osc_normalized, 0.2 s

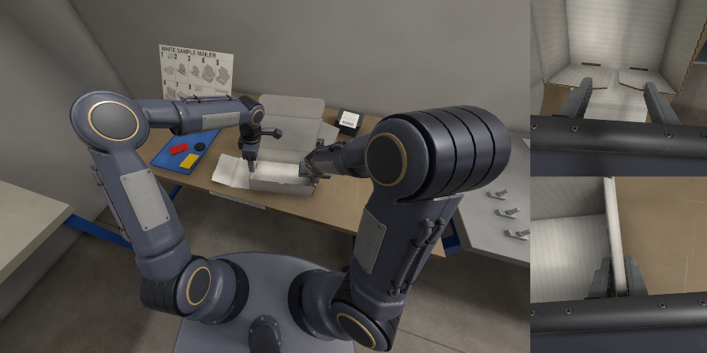R 481 -143 27, 42 -13 -90, -8 -99 10, 16. L 480 97 88, 0 0 -100, -100 3 0, 64. Base. Head 6 54. Camera 41 7 613, 58 6 -81, 10 -99 0

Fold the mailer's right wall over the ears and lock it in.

[0.000, -0.003, -0.048, 0.000, 0.006, -0.002, 0.82, -0.002, 0.000, 0.001, 0.000, 0.000, 0.000, -0.18, 0.000, 0.000, 0.000, 0.000, 0.000]
